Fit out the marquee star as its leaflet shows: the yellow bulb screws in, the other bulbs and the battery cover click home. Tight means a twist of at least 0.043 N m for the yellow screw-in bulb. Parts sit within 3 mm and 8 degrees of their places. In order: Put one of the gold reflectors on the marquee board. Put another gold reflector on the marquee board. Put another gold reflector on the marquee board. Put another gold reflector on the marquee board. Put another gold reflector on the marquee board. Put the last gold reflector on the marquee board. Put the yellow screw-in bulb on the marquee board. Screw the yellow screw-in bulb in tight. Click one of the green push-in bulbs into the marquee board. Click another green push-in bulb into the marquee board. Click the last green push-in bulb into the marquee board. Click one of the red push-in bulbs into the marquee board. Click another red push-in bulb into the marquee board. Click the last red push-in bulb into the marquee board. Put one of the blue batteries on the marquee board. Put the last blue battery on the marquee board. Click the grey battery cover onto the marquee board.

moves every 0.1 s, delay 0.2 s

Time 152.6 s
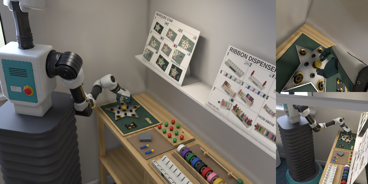C529 R480769697500600500591500541038t515521624i524573625m506574625r490541564l478539558e429722610

R547496453500482500500t500499500i501500500m500500501r500500501l500500501
R552498449500480500500t500505500i500497500m500498500r500500499l500500499
R552498448500480500500t500498500i500499500m500499500r500500501l500500501
R552498449500479500500
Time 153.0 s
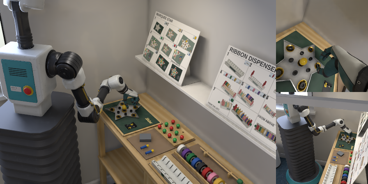C529 R493765684500600500584500555031t515525624i524571625m506571625r490541565l479539559e442725596

R551498449500479500500
R550498450500479500500l501500500
R549498450500480501500
R549498451500481501500
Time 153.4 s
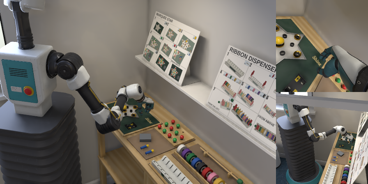C529 R514765664500600500565500576032t515524624i524570625m506571625r490541566l478539560e469717570

R545500456500483501500
R538503463500485500500
R526507476500489500500
R514511487500492500500
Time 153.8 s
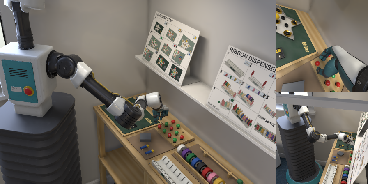C529 R534765644500600499542501591032t515523624i524570625m506571625r490541566l479539560e491692553

R503511497
R498508499500498500500
R497504500
hold
